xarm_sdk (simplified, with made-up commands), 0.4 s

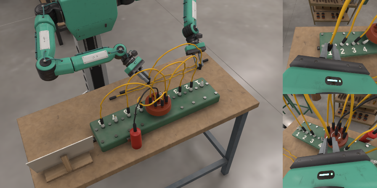R 645 106 234, 71 42 -57, 55 -83 7, 16. L 633 448 179, 80 -15 -58, -22 -97 -5, 16. Base. Camera 1676 -382 1320, -63 27 -72, 44 89 -5
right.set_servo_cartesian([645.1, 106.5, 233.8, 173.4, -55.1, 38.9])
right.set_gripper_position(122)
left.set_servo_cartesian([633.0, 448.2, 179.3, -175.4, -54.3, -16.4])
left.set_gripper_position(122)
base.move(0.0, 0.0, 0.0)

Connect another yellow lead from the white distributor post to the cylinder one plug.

right.set_servo_cartesian([685.8, 146.7, 218.7, 179.1, -59.6, 31.1])
right.set_gripper_position(0)
left.set_servo_cartesian([678.7, 439.3, 165.2, -179.9, -58.9, -9.9])
left.set_gripper_position(0)
